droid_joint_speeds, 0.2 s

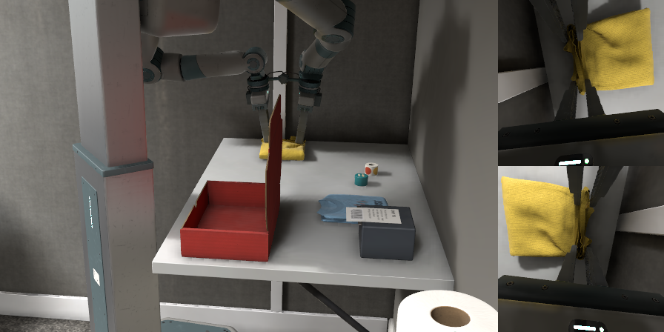R joints 65 -11 -111 51 85 -53 -76, 573 191 35, -2 19 -98, 62 77 14, 19. L joints 10 32 -35 110 25 -89 2, 487 252 36, 20 1 -98, -59 -79 -13, 18. Torso joints 901. Base. Camera -585 -1430 634, 48 81 -33, 86 -51 0

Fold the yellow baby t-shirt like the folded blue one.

[-0.01, 0.03, -0.02, 0.05, -0.06, 0.17, 0.08, 0.86, 0.01, 0.00, -0.04, -0.01, -0.15, 0.02, 0.02, 0.86, 0.000, 0.000, 0.000, 0.00]
